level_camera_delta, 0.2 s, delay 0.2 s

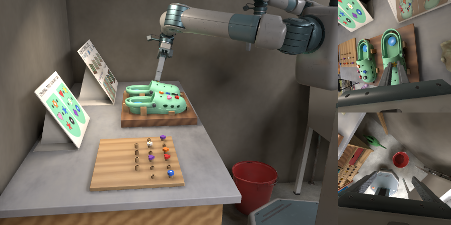R 461 253 1713, 0 100 0, 80 0 60, 128. L -56 380 1526, -21 87 -45, -14 43 89, 18. Base. Camera 501, 0 34 94, 100 0 0

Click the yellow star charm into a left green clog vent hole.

R500500500 L500499500499500500512 B500500500
